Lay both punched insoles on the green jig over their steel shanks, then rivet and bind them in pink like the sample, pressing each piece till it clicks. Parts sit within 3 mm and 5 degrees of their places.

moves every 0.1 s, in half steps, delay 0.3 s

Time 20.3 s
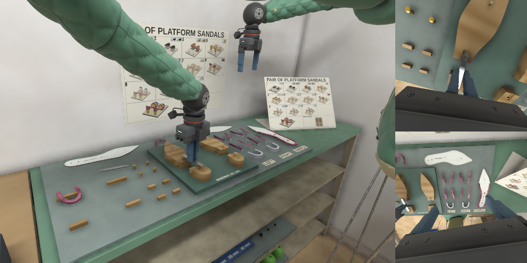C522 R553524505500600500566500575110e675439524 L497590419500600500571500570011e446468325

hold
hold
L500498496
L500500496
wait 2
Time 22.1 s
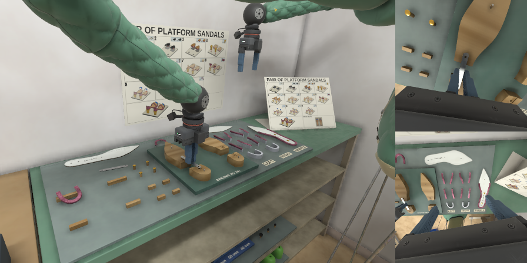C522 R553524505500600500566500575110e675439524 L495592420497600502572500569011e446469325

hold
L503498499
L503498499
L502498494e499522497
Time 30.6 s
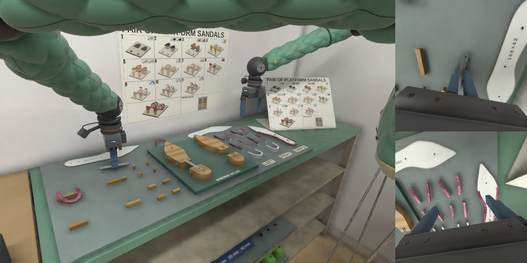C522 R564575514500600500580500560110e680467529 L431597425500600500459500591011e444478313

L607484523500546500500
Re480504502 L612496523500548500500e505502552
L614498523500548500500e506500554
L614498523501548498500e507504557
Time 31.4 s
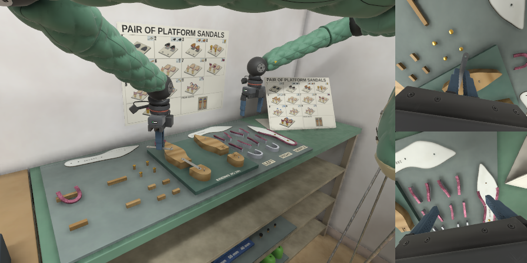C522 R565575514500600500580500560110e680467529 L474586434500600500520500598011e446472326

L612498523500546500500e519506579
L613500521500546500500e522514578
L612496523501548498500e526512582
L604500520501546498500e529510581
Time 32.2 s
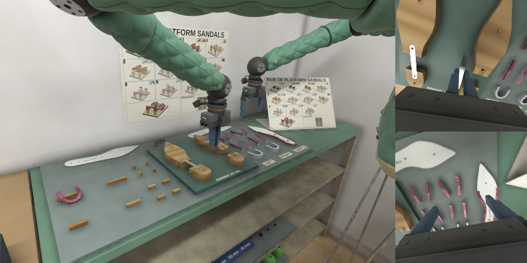C522 R565575514500600500580500560110e680468529 L521586444500600500579500561011e454472356

L509512499500504500500
L502508496500502500500
L502504496
hold
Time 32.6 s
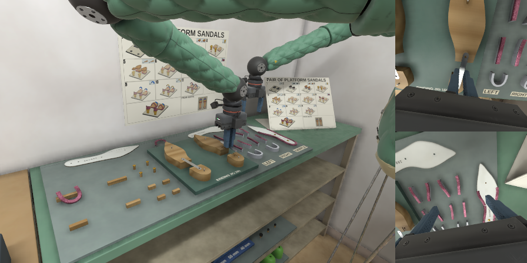C522 R565575514500600500580500560110e679468529 L531589446500600500586500550011e457475362

L501498498
hold
hold
hold
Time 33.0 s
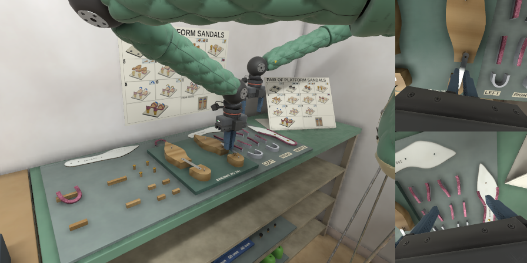C522 R565575514500600500580500560110e680468529 L531590446500600500587500550011e457476362

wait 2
L499500497504500502500
L497502497507500505500
L498506495
L500508496
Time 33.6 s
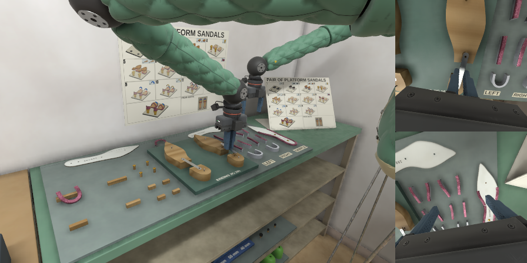C522 R565575514500600500580500560110e679468529 L531590446500600501587500550011e457476362

L499508497
hold
L501498498
L503498499
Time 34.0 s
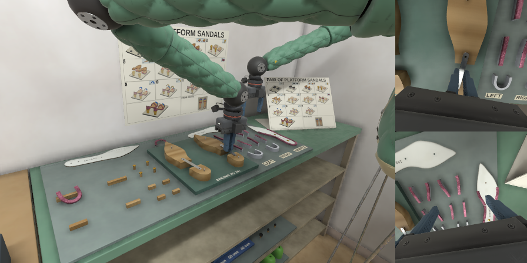C522 R565575514500600500580500560110e679468529 L530593446498600503587500550011e457477362

hold
L503498499
L502498496
L502498494
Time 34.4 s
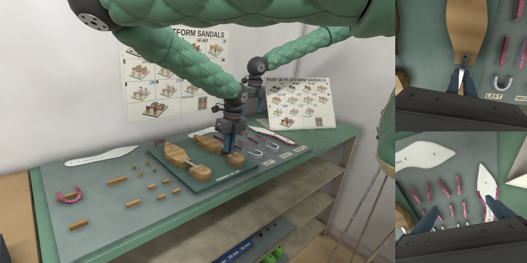C522 R565575514500600500580500560110e679468529 L531593446498600503587500550011e457477362

L500498494
L500498494
L500498494499500497500
L500500494497500497500e501504509
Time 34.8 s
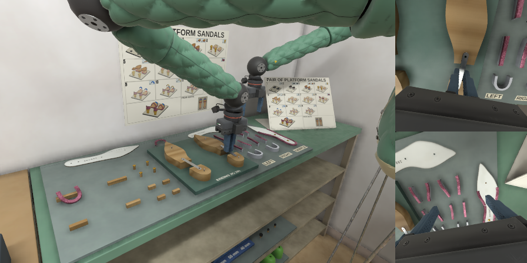C522 R565575514500600500580500560110e679468529 L531593446498600503587500550011e457478362

L502500496494500498500
L503500497
L502500496
L500500496
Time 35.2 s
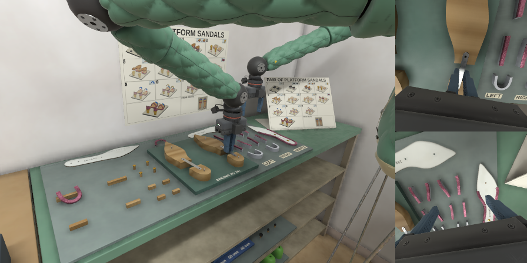C522 R565575514500600500580500560110e679467529 L531593446500600501586500550011e457477362

hold
hold
hold
L500500496498500499511
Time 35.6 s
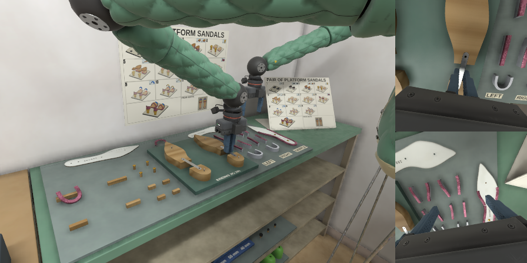C522 R565575514500600500580500560110e679467529 L531593446500600501587500550011e457477363

hold
hold
hold
hold
hold
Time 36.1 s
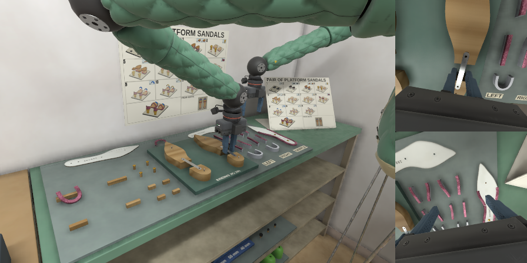C522 R565575514500600500580500560110e679468529 L531594446500600500587500550022e457478363

L501486498
L499474497
L494462498500502500500
L486460496500506500500
L461470495500514500500
L434486492500524500538e486490466
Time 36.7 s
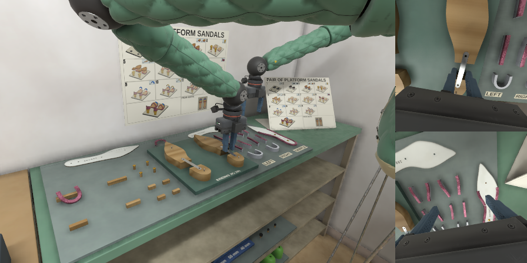C522 R565575514500600500580500560110e679467529 L531591446500600500587500550022e457476362

L407496489500532500500e481490453
L385498489500540500500e479490446
L372498490502544501500e481498442
L368498489500546500500e483502447
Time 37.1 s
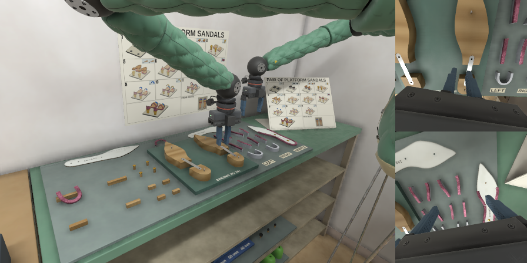C522 R565575514500600500580500560110e679467529 L520586445500600500593500538022e453471353

Re488504502 L370498489500548500500e486504455
L368496489502548501500e489502459
L367502486499548502500
L368492490499546502500
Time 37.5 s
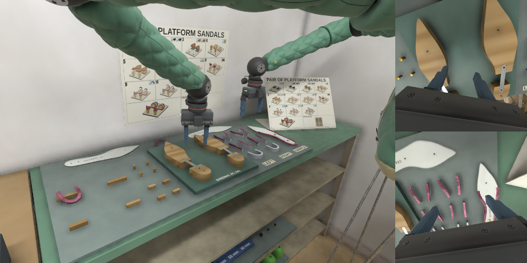C522 R565575514500600500580500560110e679467529 L492585444501600500600499505060e449468340

L370496489500546500500
L366498488502548501500e495524485
L365498487502548501500e498520495
L366496490501548503500e500522500
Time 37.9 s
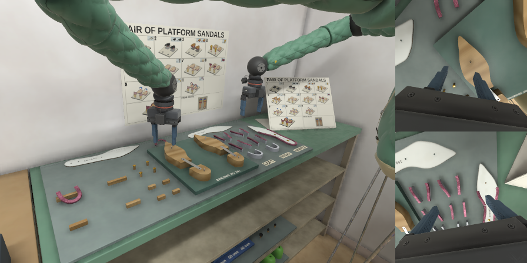C522 R565575514500600500580500560110e680468529 L463586442500600500596499471060e446471330

L371500488499548502500e501532507
L370496489499548502500e500534515
L378498491502544501500e504536521
L392506490502540501500e506542528
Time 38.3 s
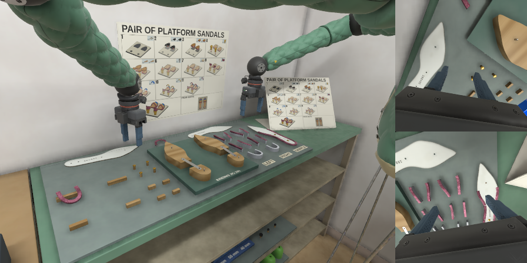C522 R565576514500600500580500560110e680468529 L434586440500600500579500439060e446474326

L420518490501530503500e506544537
L447530493499520502500
L471536497499512502500
L490534498
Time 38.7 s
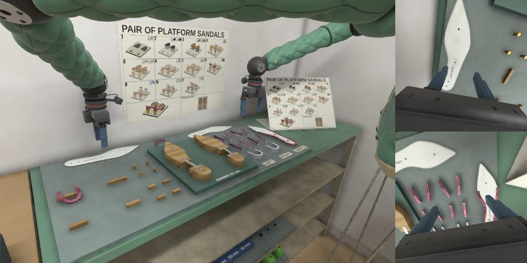C522 R565575514500600500580500560110e680468529 L409587438501600500556500417060e446479328

L500520500
L503508499
hold
hold
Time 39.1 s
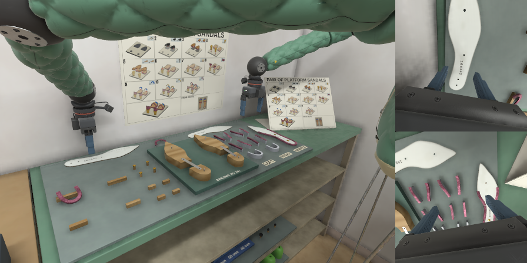C522 R565575514500600500580500560110e680468529 L403595438500600499550499414060e447485331

hold
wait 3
L502496494
L503498493
L501506492
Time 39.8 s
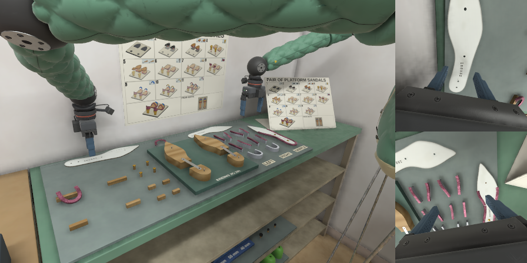C522 R565575514500600500580500560110e680468529 L403595438500600500550500414060e447485331

L500514496
L501522498
L503528499e509532530
L502528496e509528530
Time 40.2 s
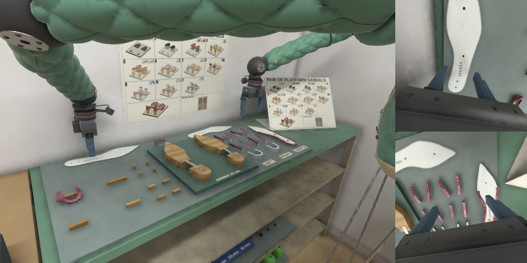C522 R565575514500600500580500560110e680468529 L403596437500600500550500414060e447486330

L500520496
L500510496
hold
hold
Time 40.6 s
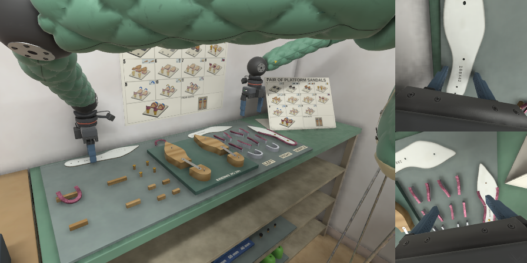C522 R565575514500600500580500560110e680468529 L404602438500600500550500414060e447489332

L501498498500500500481
hold
hold
hold
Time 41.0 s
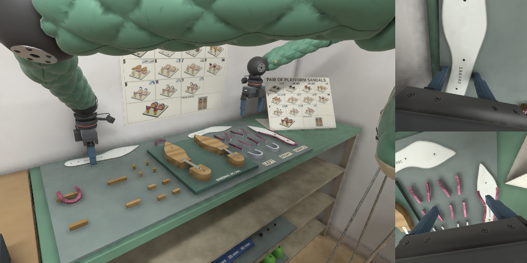C522 R565575514500600500580500560110e680468529 L403603438500600500550500414060e447489332

hold
L502498496500500500492
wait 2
L502490496
L505478498500498500500
L518450499500492500500
L534428497500486500500e496468498
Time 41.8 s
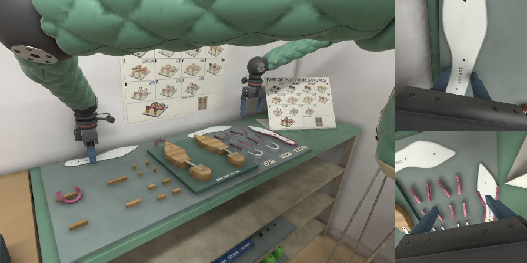C522 R565575514500600500580500560110e680468529 L404603438500600500550500414046e447489332

L560424497500476500500e497454492
L584438500501468498500e499460493
L601460501501462498500e498476499
L610484502501458498500e501488507
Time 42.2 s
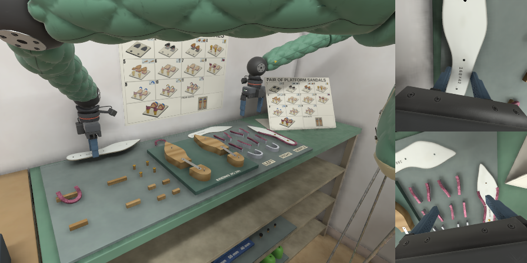C522 R565575514500600500580500560110e680468529 L409592438499600500557500418046e446479327

L616496503500456500500e503492514
L618498503500456500500e503494523
L618498502499456497500e504494526
L618494502501456498500
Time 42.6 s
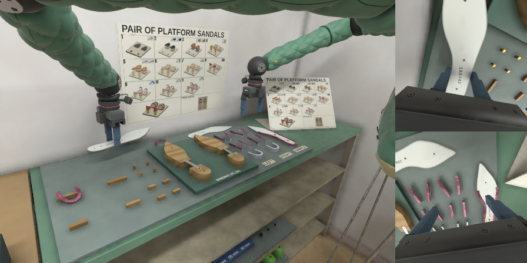C522 R565575514500600500580500560110e680468529 L431586438499600500578501438046e446472325

L617500499501454498500
L615496500501456498500e506502533
L615498500501456498500e507502540
L614498502500456500500e510504550
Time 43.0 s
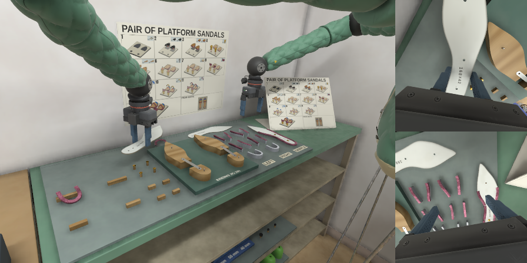C522 R565576514500600500580500560110e680468529 L456586439499600500594501467046e446469327

L614498502500456500500e511506552
L615498500501456498500e511510548
L617498499501454498500e513512553
L613496499500456500500
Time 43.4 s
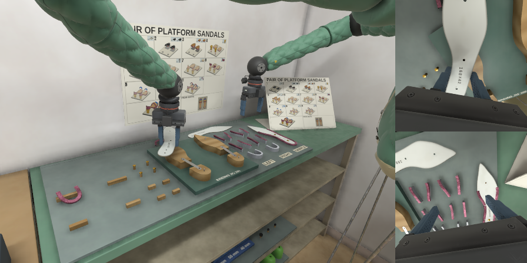C522 R565575514500600500580500560110e680468529 L481586440499600500600501499046e448468335

L603496502500460500500
L593502500501464498500
L572502499501472498500e516522546
L548504498501482498500e513516536
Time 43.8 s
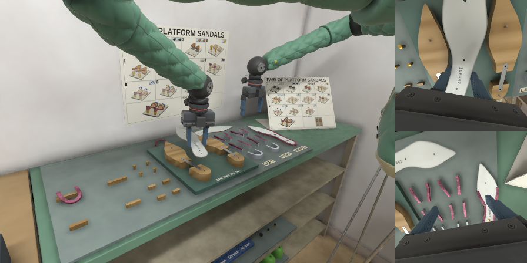C522 R565575514500600500580500560110e680467529 L506586440499600500595501532046e451469346

L525506497500490500500
L508504497500496500500
L502502496
hold
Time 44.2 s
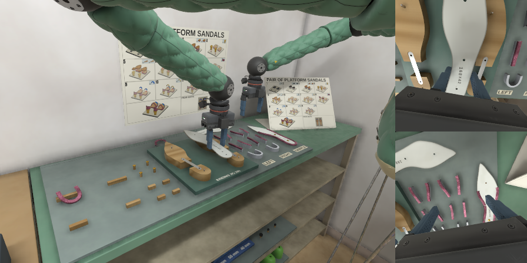C522 R565575514500600500580500560110e680468529 L520587440500600500587500549046e453471352

hold
hold
hold
hold
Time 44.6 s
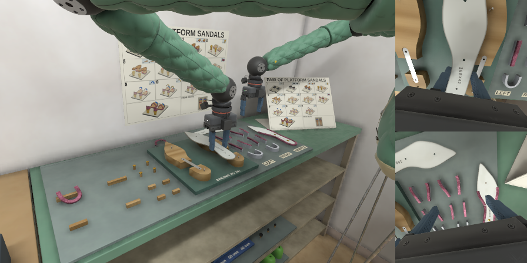C522 R565575514500600500580500560110e680468529 L520588440500600500587500549046e453472352

hold
L503498499
L509498504
L521498513
L532498522
L537502526
L536506524e521516548
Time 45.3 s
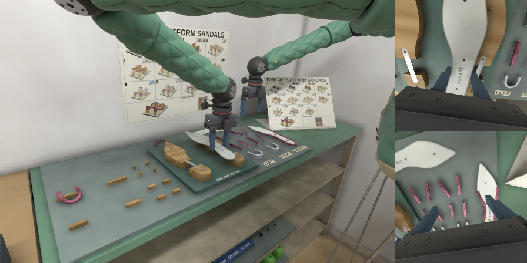C522 R565575514500600500580500560110e680468529 L522588441500600500587500549046e454472354

L528506516
L514504508
hold
hold
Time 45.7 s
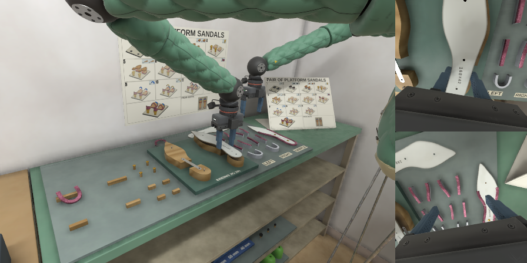C522 R565575514500600500580500560110e679468529 L529589447500600500587500549046e457474363

hold
hold
hold
L503500499
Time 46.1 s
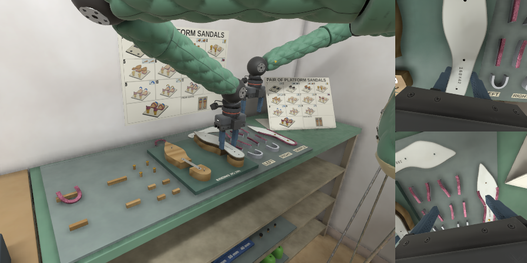C522 R565575514500600500580500560110e679468529 L530590448500600500587500549046e457475363

L503502499500498500500
L501504498
hold
L501500498
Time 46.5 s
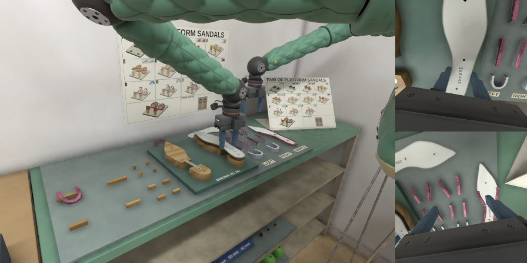C522 R565575514500600500580500560110e680468529 L530590448500600500587500550046e458475364

L501500498
L499500497
L500500496
L502500496
hold
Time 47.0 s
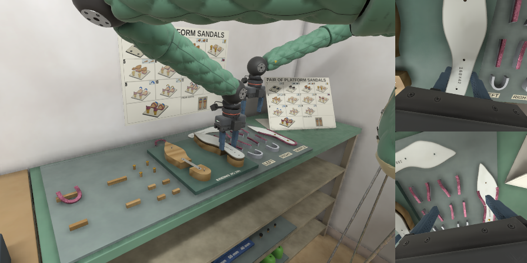C522 R565575514500600500580500560110e679468529 L530591448500600500587500550046e458476364

hold
L503498499
L502500501
L500500500
L501500498
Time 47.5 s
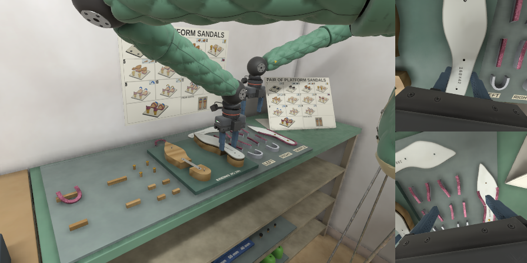C522 R565575514500600500580500560110e679468529 L530591448500600499587500550046e458476364

L501502498
L501506498
L501508498
hold
hold
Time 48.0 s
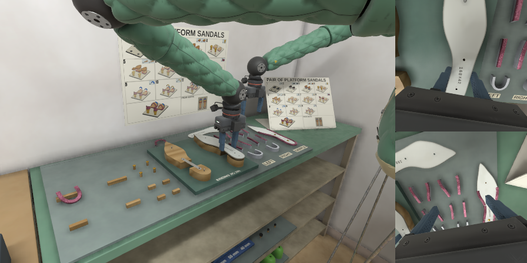C522 R565575514500600500580500560110e679468529 L530592448500600499587501550046e458476364

hold
hold
L501498498500500500512
hold
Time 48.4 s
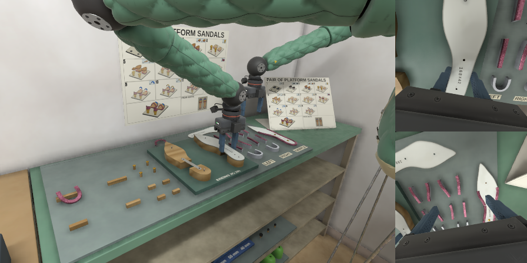C522 R565575514500600500580500560110e679468529 L530593448500600500587500550046e458477364

hold
hold
hold
hold
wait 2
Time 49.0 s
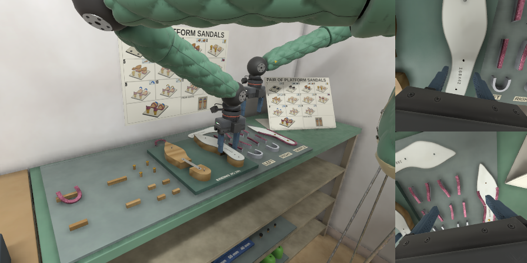C522 R565575514500600500580500560110e680468529 L530593448500600500587500550058e458477364

L500498496
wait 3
R497496497500502500460 L501488498
R488496497500508500460 L500476496
R471496497500522500460 L498452495e495472491
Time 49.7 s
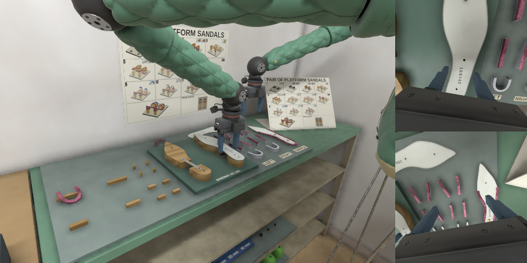C522 R565575514500600500580500560110e680468529 L530593448500600500587500550058e458477364

R449496498500538500460 L490432492e495460487
R423496498500554500500 L475430481502498501500e486460466
R401498498502570501500 L459440468e481466451
R391498496502578501500 L437464454500498500500e476480434
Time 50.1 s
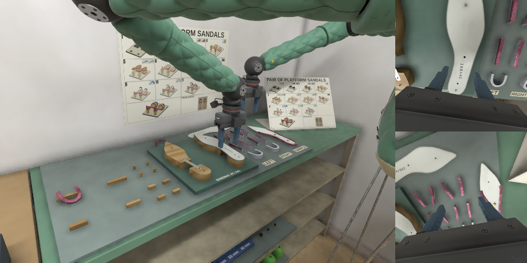C522 R559575514500600499588500547070e673467529 L529584447500600500587500550058e457471361

R384494497500582500500 L422482444498498499500e471490419
R384498497500584500500 L412496435500496500500e472500410
R389504497502582501500 L409498432500496500500e476500408
R401522498502574501500 L409498432500496500500e479504405
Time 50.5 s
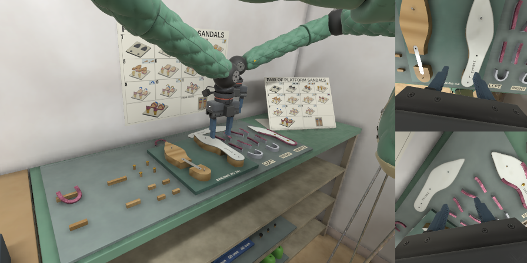C522 R536575515500600500600500493060e651468530 L517576439500600500586500551058e451464346

R413540501501564503500 L408496434500496500500e483502406
R437560500501548503500 L407498433500496500500e487502410
R461566499502532501500 L407498433500496500500e492504414
R483562499500516500500 L405498432499496502500e495504413
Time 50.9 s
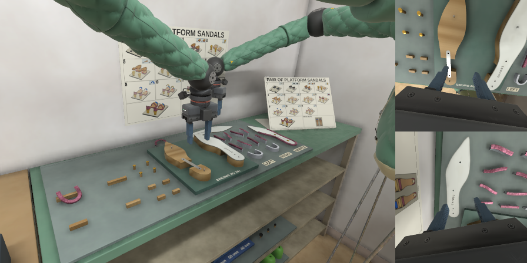C522 R513581515500600500580499441060e629472527 L496576424500600500584500554058e446463323

R494542500499506502500 L408496434499496502500e499508419
R502522501 L407494433e502508423
R504506500 L410498435500496500500e504510428
L408498434
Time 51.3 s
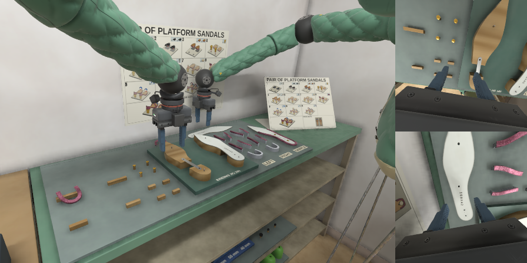C522 R507593515500600499570499429060e620479524 L475576410500600500583500556058e445462301

L408498436500496500500e507538425
L409496438499496502500e508540434
L417500439e508526449
L429496451499498502500e507510468
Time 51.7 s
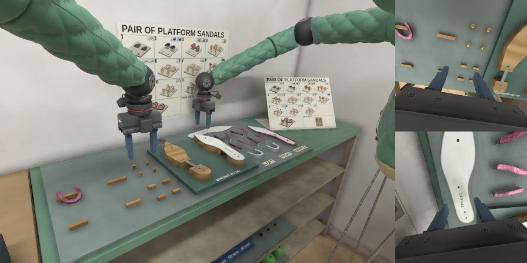C522 R507594515500600500570500429060e620480524 L455576396501600501581499558058e446465281

L449496461e504506484
L472496478500498500500
L487496490
hold
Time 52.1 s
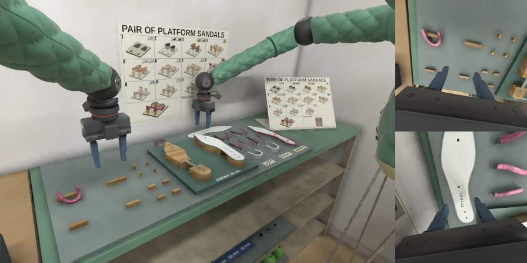C522 R507595515500600500570500429060e621481524 L439576385500600500580500560058e449468270

hold
hold
hold
hold
